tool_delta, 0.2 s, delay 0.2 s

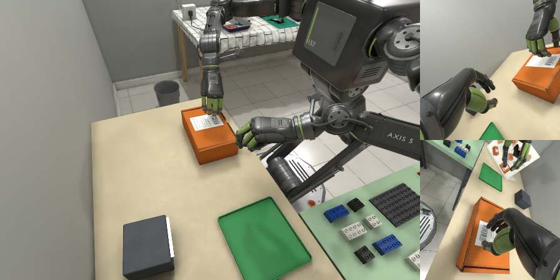R 26 514 652, -1 100 5, 10 5 -99, 32, tips 15 24 125, 21 70 126, 4 71 126, -13 70 122, -28 73 109. L 106 443 399, -42 91 7, 89 42 -16, 19, tips 15 -30 125, 24 -64 126, 6 -64 126, -10 -40 66, -22 -39 60. Base. Camera 1415, 0 73 69, 100 -1 0

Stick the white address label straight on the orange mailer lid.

R483410456500500500499t500500500i500500500m500500500 L501500500500500500501t501500500m500500500r500500499l500500499 B500500500
